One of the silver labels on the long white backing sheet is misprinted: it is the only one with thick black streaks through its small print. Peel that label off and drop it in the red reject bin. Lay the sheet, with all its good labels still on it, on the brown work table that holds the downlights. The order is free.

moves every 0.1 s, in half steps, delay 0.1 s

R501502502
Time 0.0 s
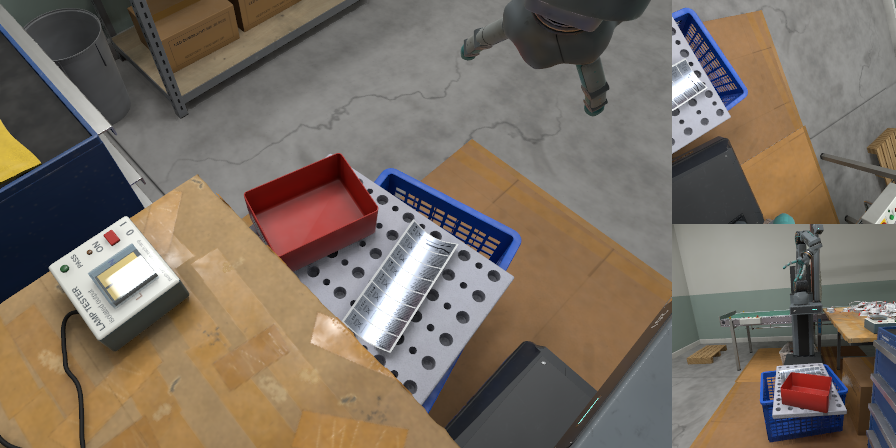C559 R555583358531575559595472486142t500418647i571541647m429541647e599507287

R501504502
R503512501e502510499
R502522499e502520499
R502534499e504532498
R500542500e502540499
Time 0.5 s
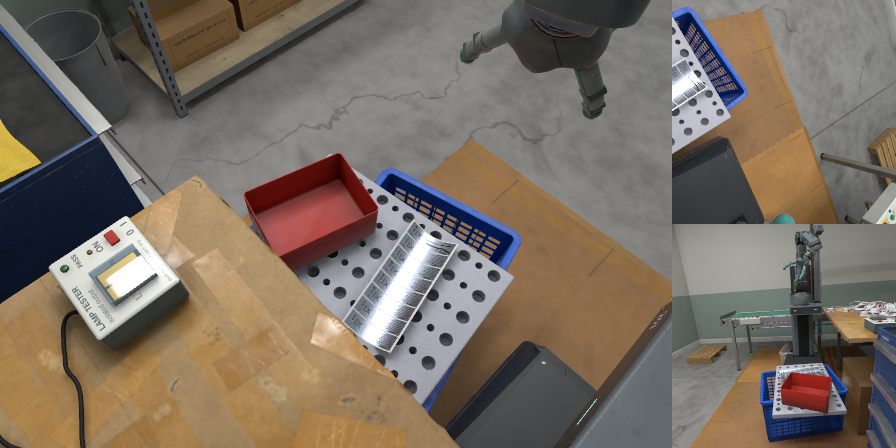C559 R555585358531575559595472486142t500418647i571541647m429541647e599509287

R501552502e500546500
R501562502e498548501
R501558502e498548501
R501554502e500548500
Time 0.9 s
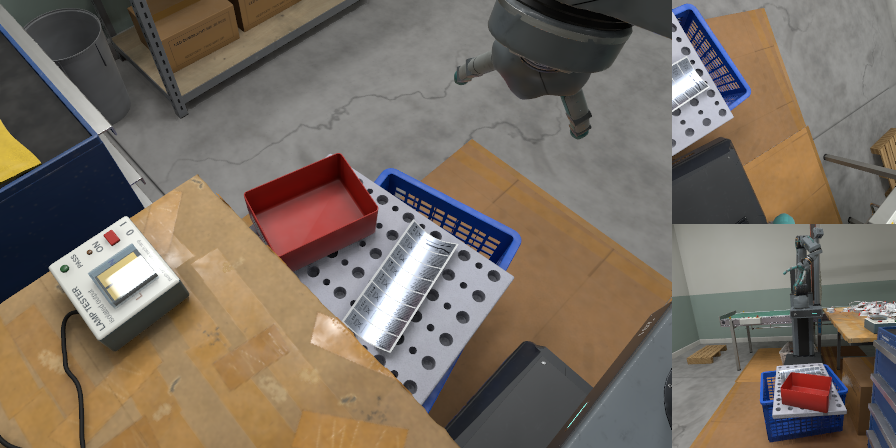C559 R555594358531575559595472486142t500418647i571541647m429541647e599517287

R500550500e502548499
R502550499e504548498
R502552499e502548499
R503550501e504548498
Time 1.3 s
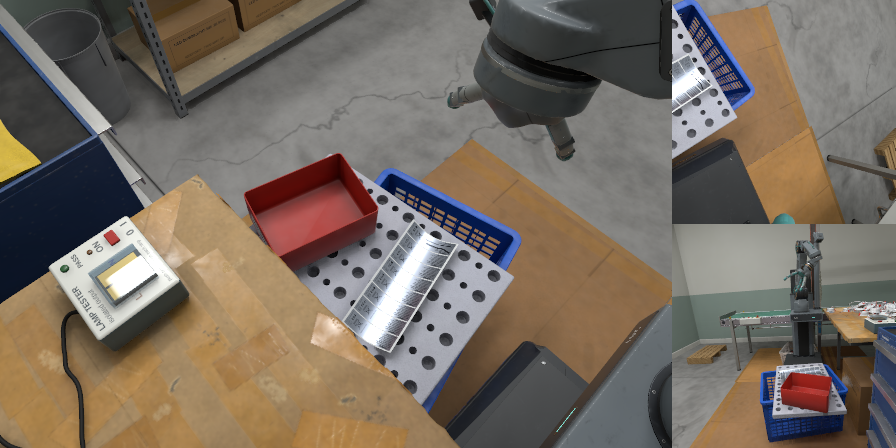C559 R555603358531575559595472486142t500418647i571541647m429541647e599526287

R501550502e502548499
R501548502e502548499
R500552500e502548499
R500550500e502548499
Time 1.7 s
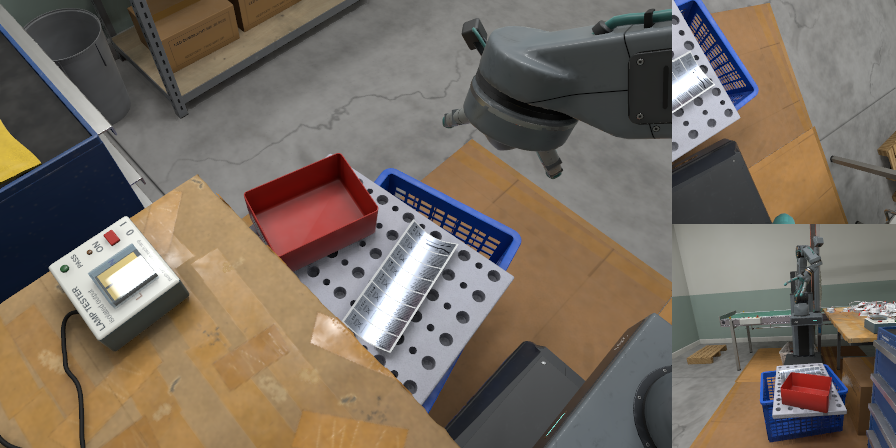C559 R555612358531575559595472486142t500418647i571541647m429541647e599534287

R500552500e502548499
R501548502e504548498
R503550501e502548499
R503550501e502548499
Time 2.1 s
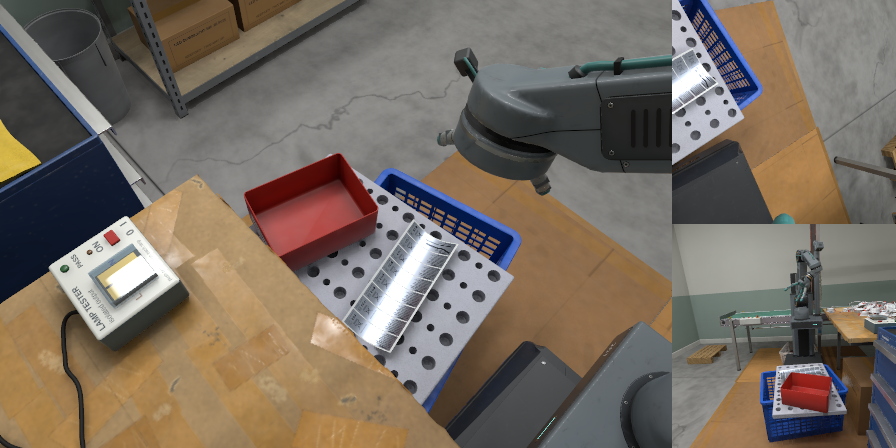C559 R555621358531575559595472486142t500418647i571541647m429541647e599543287

R503552501e502548499
R500550500e502548499
R500550500e502548499
R500550500e502548499
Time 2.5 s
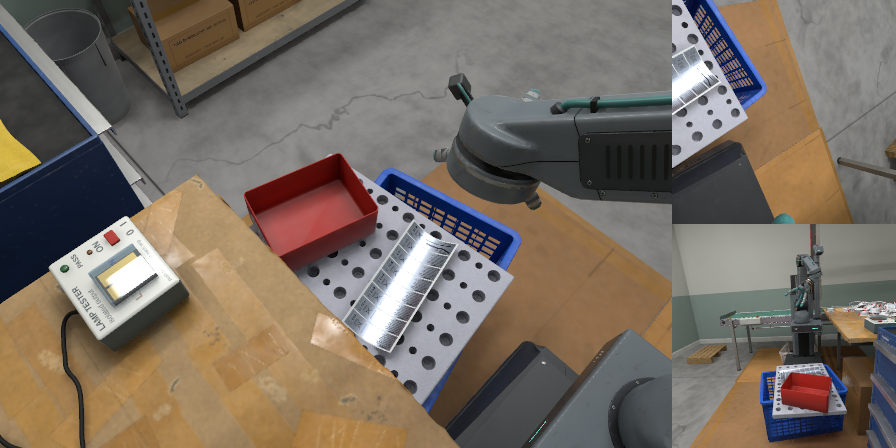C559 R555630358531575559595472486142t500418647i571541647m429541647e599552287

R501550502e502548499
R501550502e502548499
R501548502e504548498
R502542499e505548497
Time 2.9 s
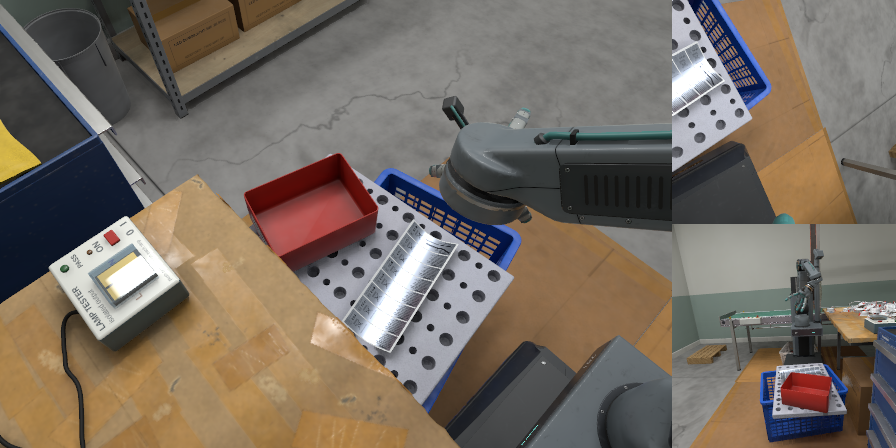C559 R555639358531575559595472486142t500418647i571541647m429541647e599561287

R502532499e507542496
R500522500e505528497
hold
hold
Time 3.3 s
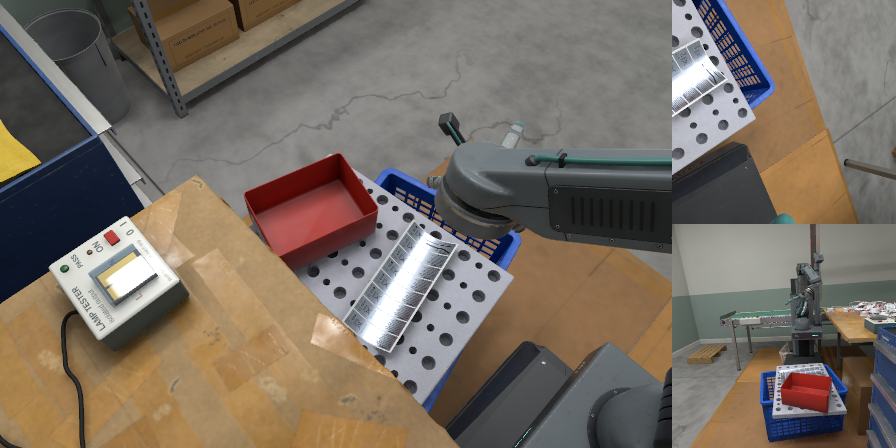C559 R555645358531575559595472486142t500418647i571541647m429541647e600569286

hold
R501514502494498496500
R500526504486496494500
R499548507475492490500
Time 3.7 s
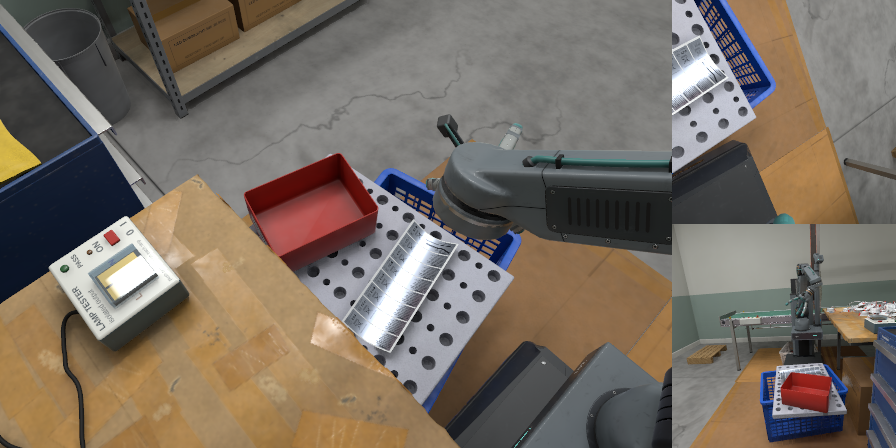C559 R555646358531575558595471487142t500418647i571541647m429541647e599569287

R498566510463490490500
R495586512452484489500
R494598514444480491500
R490604516439478495500
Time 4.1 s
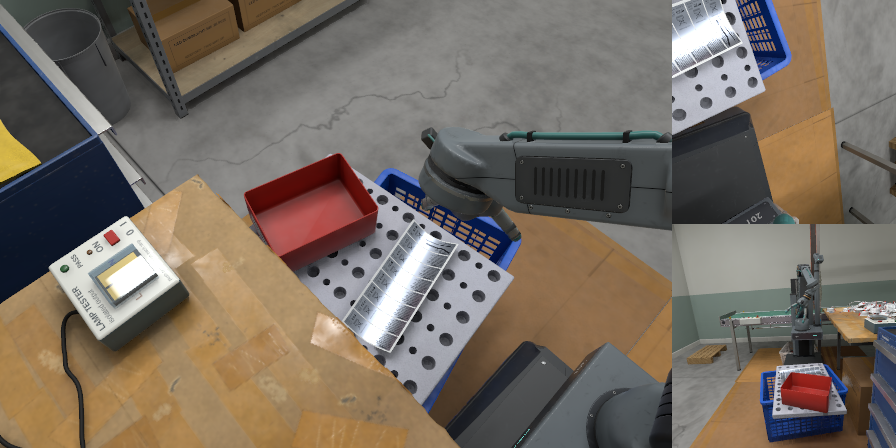C559 R554659359533585541593463503142t500418647i571541647m429541647e593571293

R489604519440476501500
R486604521442476509500
R485602523445476515500
R483598529450476521500
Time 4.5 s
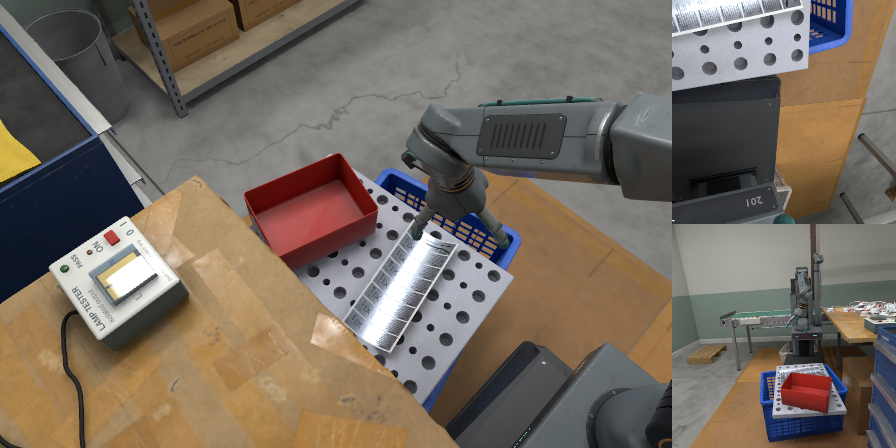C559 R551678361529595511590469530142t500418647i571541647m429541647e584578307

R483594533455476527500
R484592539461478533500
R486590543465478538500
R489588548472480541500
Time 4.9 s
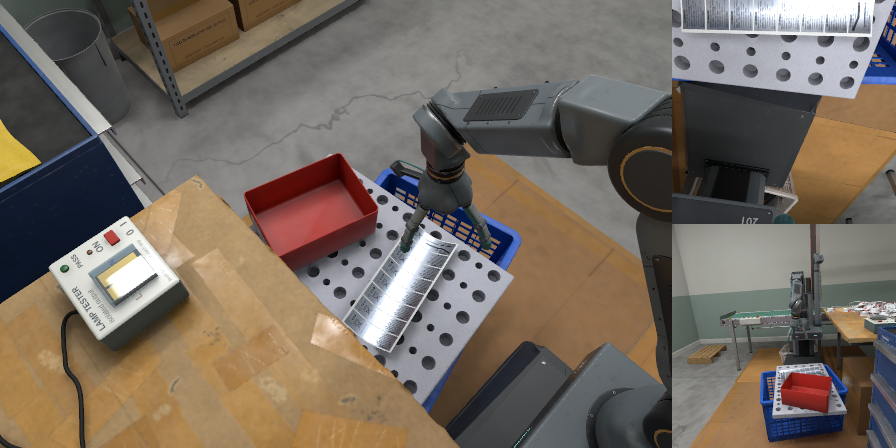C559 R548695367513598486588495548142t500418647i571541647m429541647e580588323

R490586555478482545500
R493586562483484547500
R499584568490486547500
R506584573498488548500
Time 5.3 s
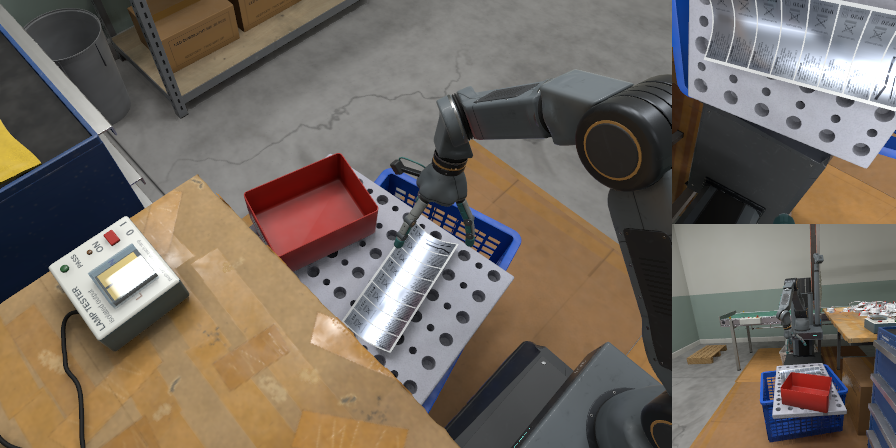C559 R545710377489595472579526556142t500418647i571541647m429541647e581599340

R512580577504492547500
R518574574507494541500
R520564566511496535500
R516548550511498526500
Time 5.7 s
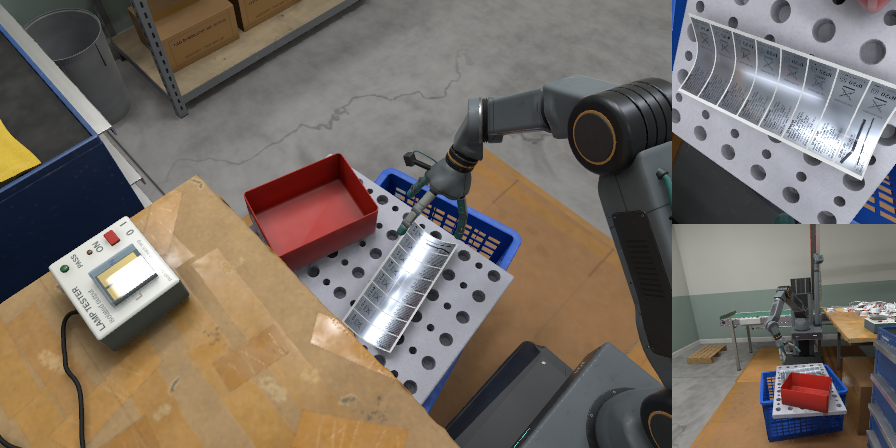C559 R546724390465589472566545561142t500418647i571541647m429541647e588613354

R513532534509500518500
R507518519
hold
hold
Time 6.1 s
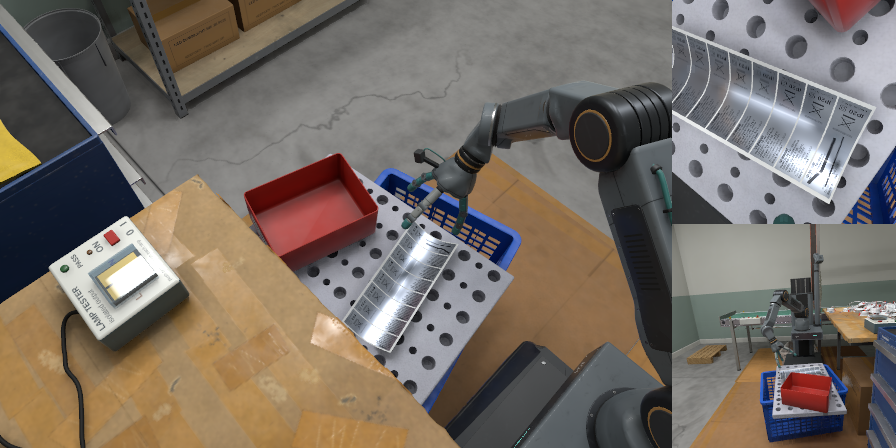C559 R548730397456586476560549563142t500418647i571541647m429541647e592620360

hold
Rt500503499i498499499m502499499
Rt500500499i490494503m510494503
Rt500501500i480489506m520489506
Rt500504501i480489505m520489505
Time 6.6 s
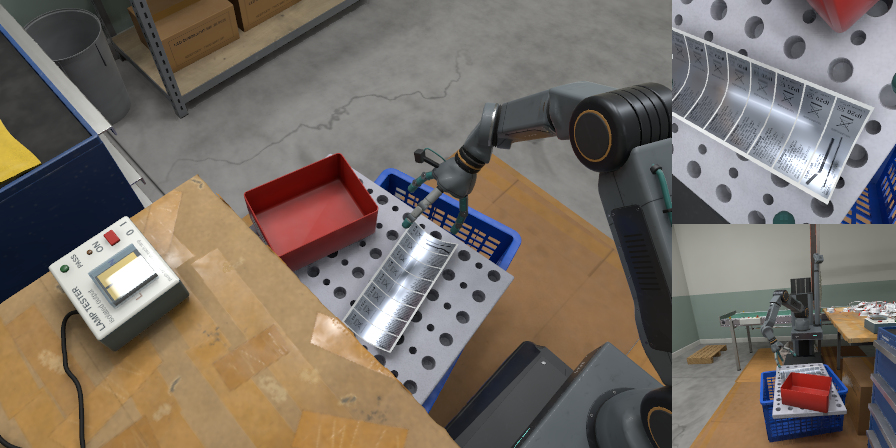C559 R548730397456586476560548563139t500420646i566538648m434538648e592620360

Rt500504500i480489503m520489503
Ri480488501m520488501
Rt500504500i480488500m520488500
Rt500507500i481488498m519489498
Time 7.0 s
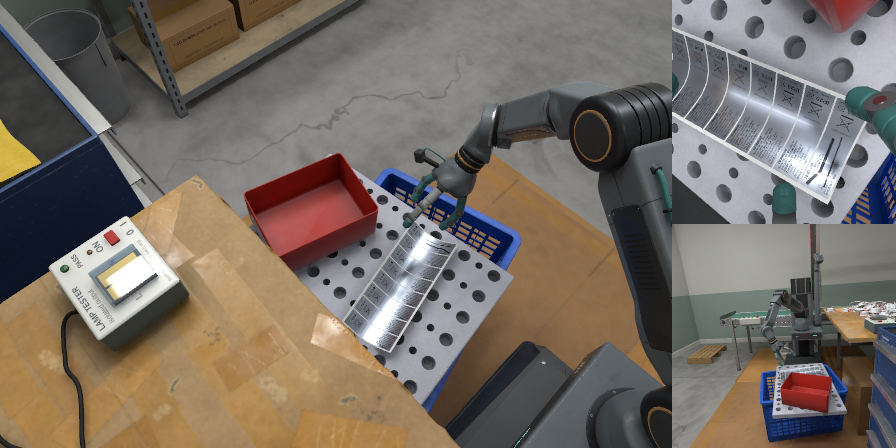C559 R548730397456586476561548563099t500423646i541524652m458524652e592620360

Rt500511500i481489496m519489496
Rt500510500i482490496m518490496
Ri485491496m515491496
Rm510494497
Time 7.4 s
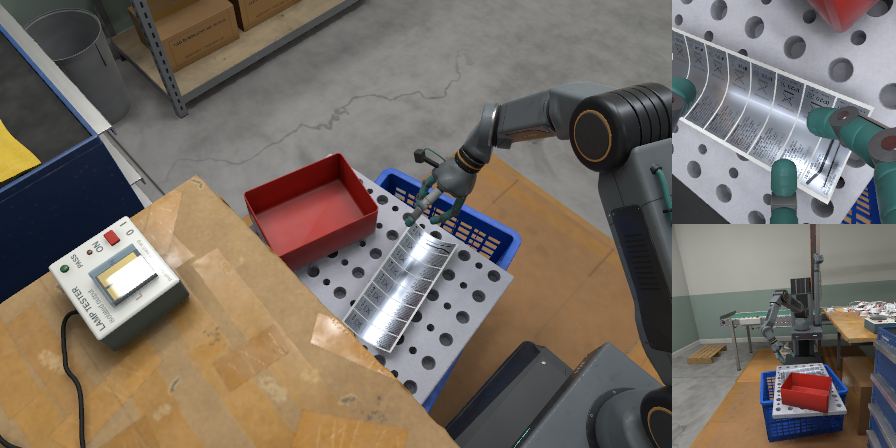C559 R548730397456586476561548563058t500435646i520511649m480511649e592620360

Ri494497498
R501502497500498500500
R501504497502494499500
R502508495504486500500
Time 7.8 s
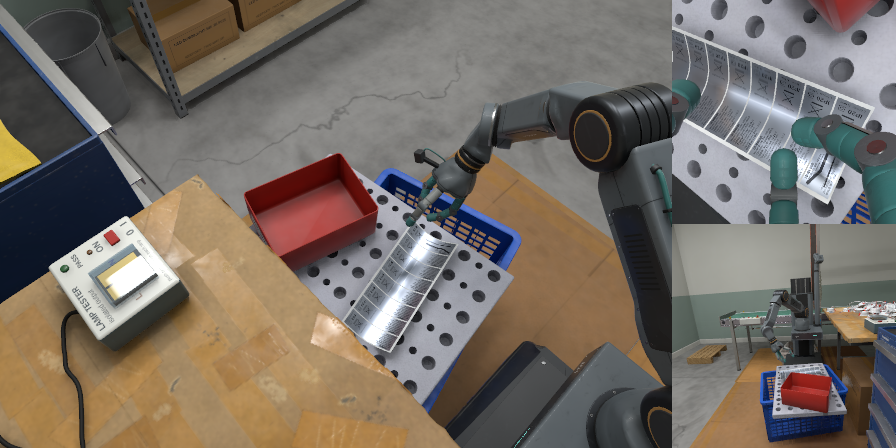C559 R548730397456587476560548564045t500436647i512507647m488507646e592620360

R503516492508474498500
R504522487511460495500
R508526485512448494500
R510530484514440493500
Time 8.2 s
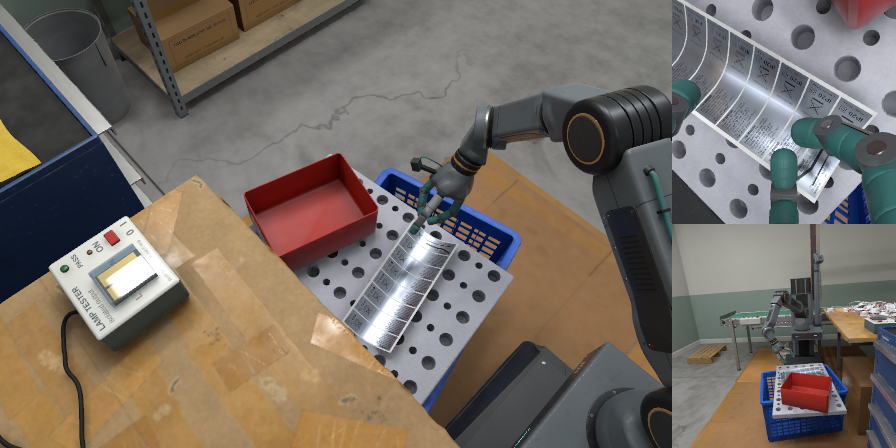C559 R549732395463589473548544576045t500436647i512507646m488507646e591621360

R512532485514434493500
R512530487514432493500
R513528491512432494500
R514528493512432492500
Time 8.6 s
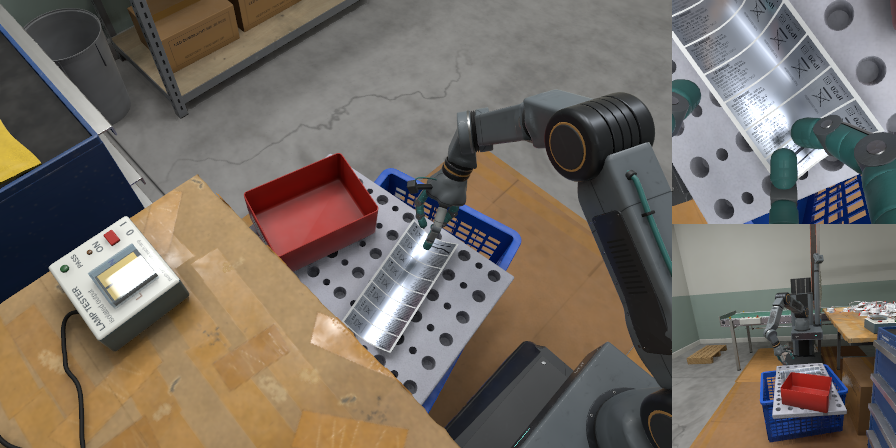C559 R551738392479593469514535593045t500436647i512507646m488507646e586625360

R516528496510432493500
R515526499510432493500
R514526502507432492500
R514522506506432490500
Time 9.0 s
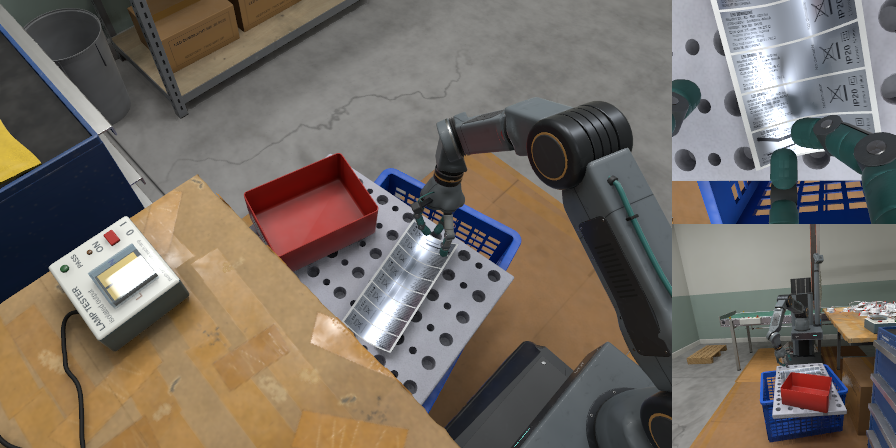C559 R555743392496595469474529592045t500436647i512507646m488507646e581629360

R515520508506432490500
R515520512505432488500
R514520513504436489500
R510524515502442490500
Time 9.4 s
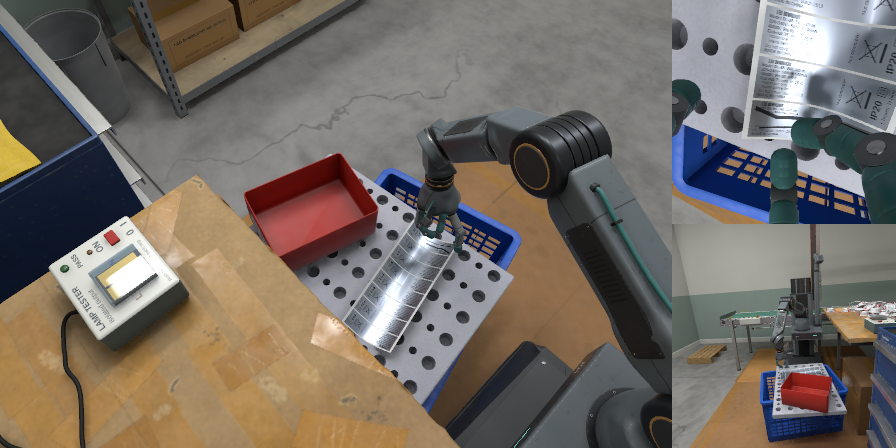C559 R558746394515596475439529574045t500436647i512507646m488507646e576633359

R508534512500454491500
R505544509501466493500
R503550505500478496500
R502548504
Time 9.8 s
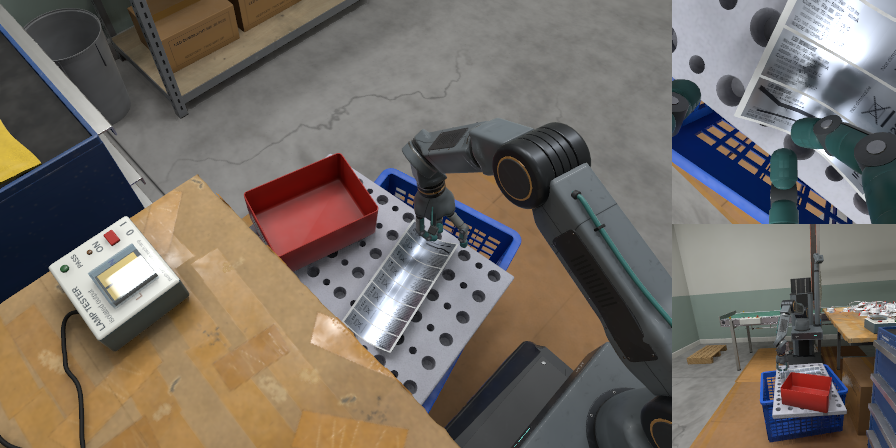C559 R559753396526595480423532555045t500436647i512507646m488507646e572639359

R500540500
R502530499
R500516500
hold
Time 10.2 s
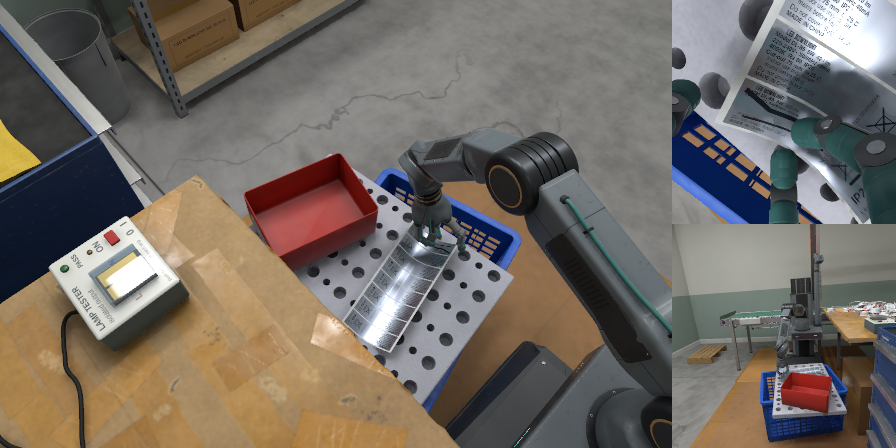C559 R560759396527594481421533552045t500436647i512507646m488507646e570645360

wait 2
R502504499
R502508499
R502514499
R500514500
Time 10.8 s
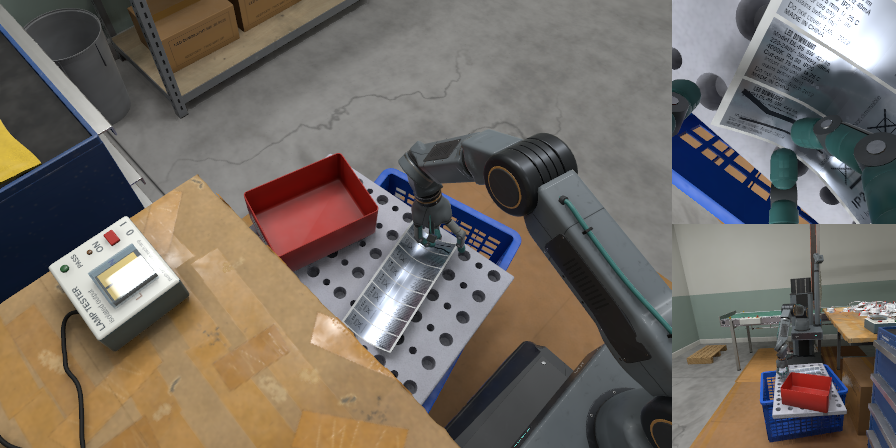C559 R560760396527594481421533553045t500436647i512507646m488507646e570646360

R500514500
R500514500
R500512500
R500510500
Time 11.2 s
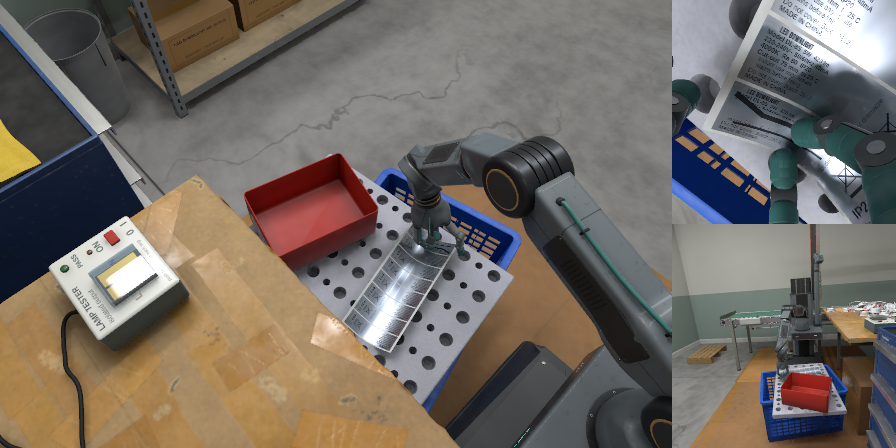C559 R560763396527594481421533553045t500436647i512507646m488507646e570648361

hold
R502506499
hold
R502504499
